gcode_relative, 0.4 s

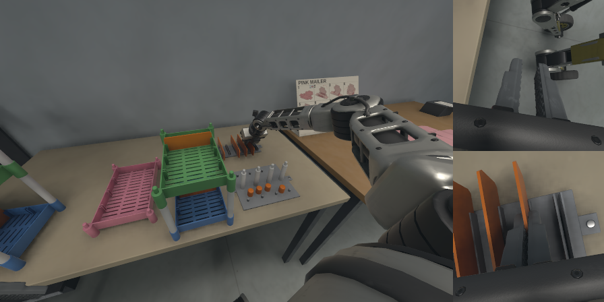R 620 -465 40, 55 -15 -82, -27 -96 0, 2. L 298 190 155, -15 -55 -82, -96 27 0, 16. Base. Head -30 37. Camera 115 -44 470, 69 -40 -61, -50 -86 0

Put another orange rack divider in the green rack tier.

T1 G91 G1 X0.2 Y0.2 Z9.7 A0.0 B0.0 C0.0 S0.0
